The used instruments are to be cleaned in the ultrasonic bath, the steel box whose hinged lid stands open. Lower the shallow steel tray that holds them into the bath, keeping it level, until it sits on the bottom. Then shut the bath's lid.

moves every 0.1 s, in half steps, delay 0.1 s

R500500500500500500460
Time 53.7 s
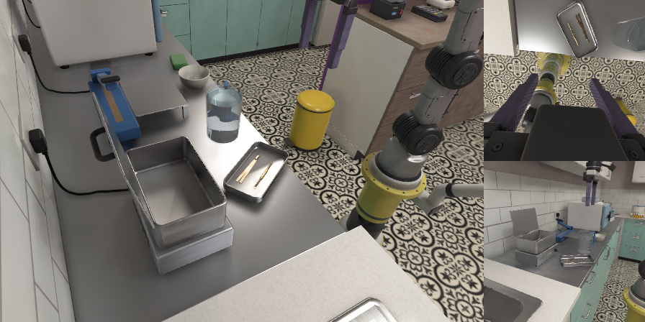C543 R541567398500600500453500588080e610526409

R496518498500496500460
R493548497500488500460
R490576498500482500460
R486594496500478500467
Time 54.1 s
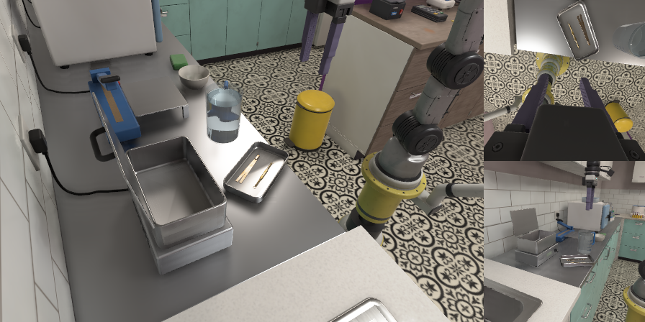C543 R540577398500600500446500584034e611526409

R485600495500478500500
R485602495500476500500
R486602493499476502500
R486602493499476502500
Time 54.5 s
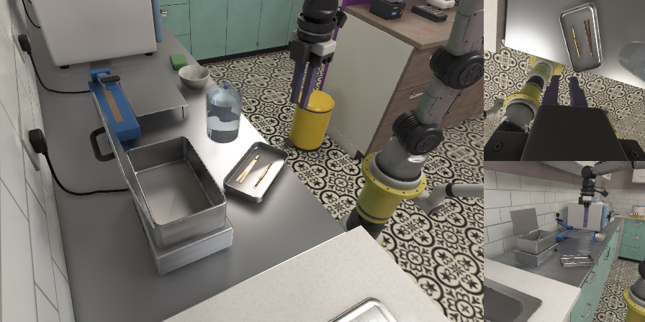C543 R536600396500600500431500573016e607527409

R486602496500476500500
R486602496500476500500
R489602495499478502500
R493602497499478502500
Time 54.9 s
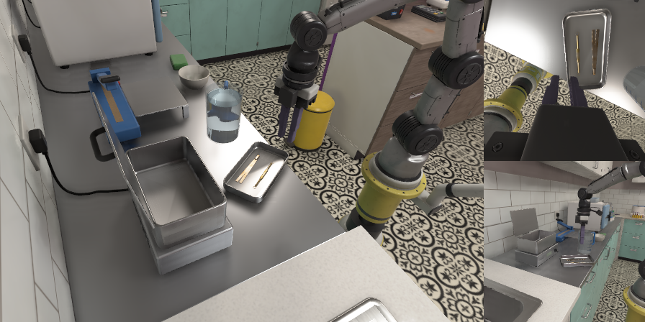C543 R534623395500600500419500559016e599530407

R495590497500478500500
R496570498500482500500
R498544499501490503500
R500518500
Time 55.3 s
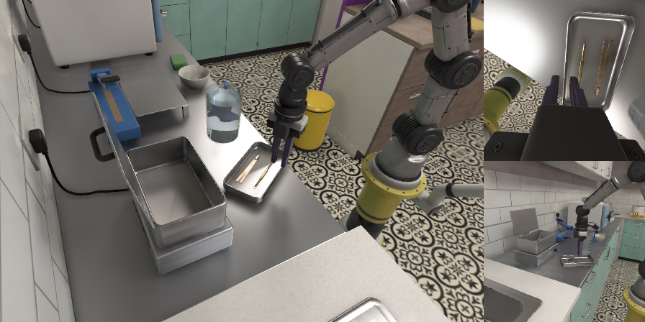C543 R533638395500600500412500548016e591534406

R500502500500500500500
hold
hold
R500512500
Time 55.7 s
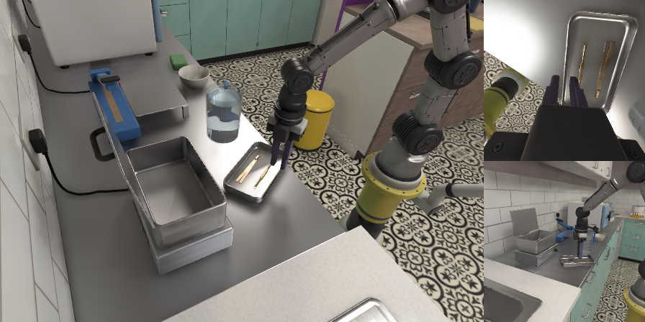C543 R533639395500600500412500548016e591534406

R500528500
R500540500
R500546500
R500542500
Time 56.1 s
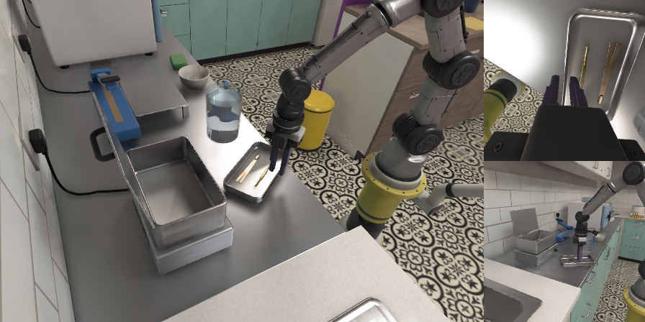C543 R533647395500600500412500548016e587536405

R500530500
R500518500
hold
hold
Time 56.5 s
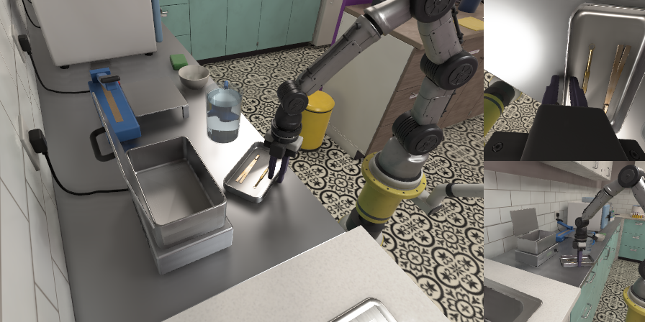C543 R533651395500600500412500548016e584538404

R500498500500500500484
hold
hold
hold
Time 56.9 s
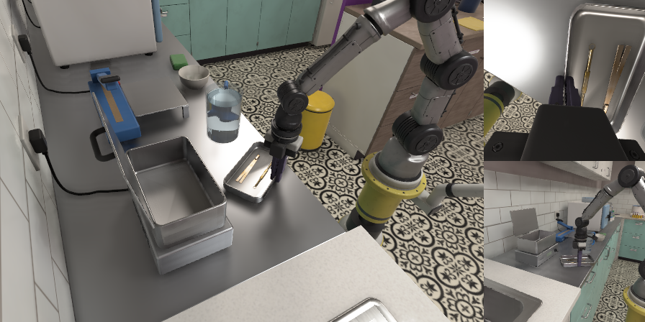C543 R533651395500600500412500548002e584538404

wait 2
R500482500
R498460499
R497434501499496502500
R498416499500490500500
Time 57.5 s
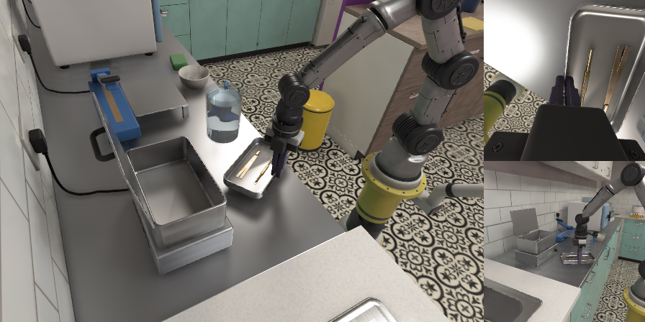C543 R533643395500600500412500547002e589535405

R495404497500478500500
R490400493500468500500
R483398490502464501500
R474402485502464501500
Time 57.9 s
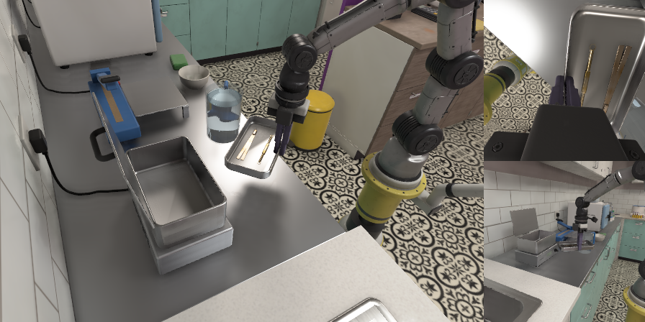C543 R531621394500600500404500527002e597531406

R462410478500464500500
R448420469500464500500
R432440461500464500500
R421460456499464502500
